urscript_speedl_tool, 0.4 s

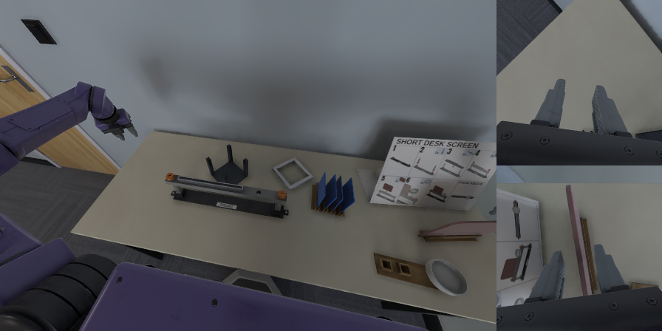R 812 525 189, 39 92 1, 3 0 -100, 41. L -486 464 516, -15 94 31, 90 -1 44, 38. Base. Camera 708, 0 79 61, 100 0 0

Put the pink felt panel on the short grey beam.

speedl(in_tool([-0.036, 0.000, 0.090, 0.00, 0.00, 0.01]), a=5) # right
rq_move(143) # right
speedl(in_tool([0.001, -0.001, 0.000, 0.00, 0.00, 0.00]), a=5) # left
rq_move(151) # left
set_base([0.000, 0.000, 0.000])
